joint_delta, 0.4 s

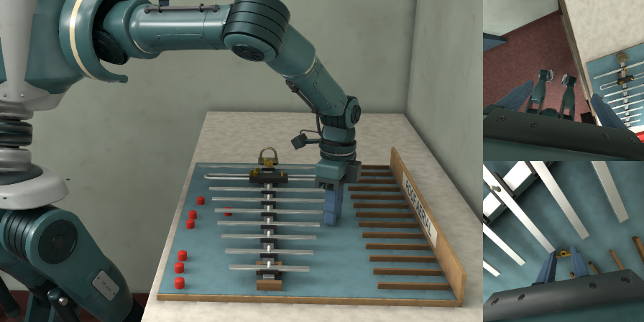R joints 34 101 -70 99 -85 53 -101, 272 -561 31, -1 0 -100, 98 17 0, 27. L joints 110 14 -81 101 -68 99 -90, 352 -10 337, 0 0 -100, 0 -100 0, 110. Torso joints 386. Base. Camera -775 -1076 564, 77 54 -34, 57 -82 0

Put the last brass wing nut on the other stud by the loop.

R503508505507504507500473
